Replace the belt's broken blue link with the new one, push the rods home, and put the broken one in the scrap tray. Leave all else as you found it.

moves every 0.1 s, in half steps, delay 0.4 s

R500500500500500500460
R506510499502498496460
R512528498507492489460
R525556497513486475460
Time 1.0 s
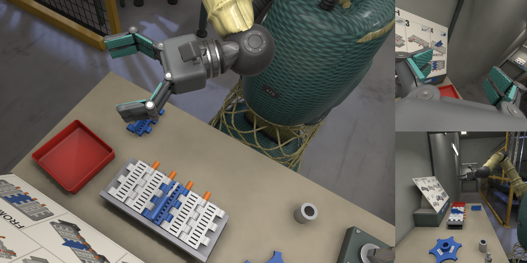C561 R476597327404512474472483595112e481551443

R537584497521480464460
R545600494525474459473
R547608494526472455500
R549610494526472451500
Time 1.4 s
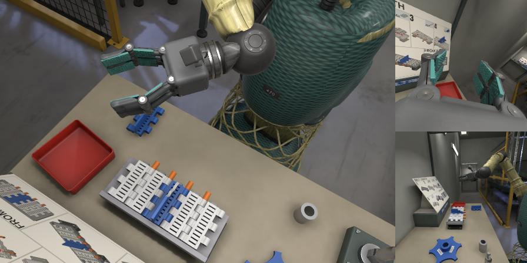C561 R480606327409527469463481591043e478553444

R549610494526472451500
R551610494526472451500e435566488
R551610496528472451500e436572484
R549608496526472453500e440574480
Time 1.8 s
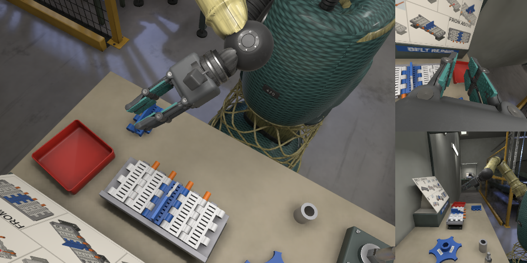C561 R489626326427557461442479579027e466562443

R549604496526474455500e443576476
R541584497521478460500
R529558498516484472500
R516530500508490483500
